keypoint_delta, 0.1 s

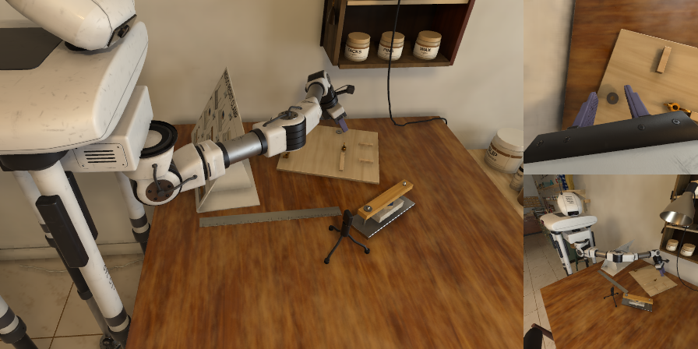R 302 772 1207, 48 86 17, 33 0 -94, 48. Base. Camera 1616, 0 65 76, 100 0 0

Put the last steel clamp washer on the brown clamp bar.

R499514501505500487496499511 B500500500
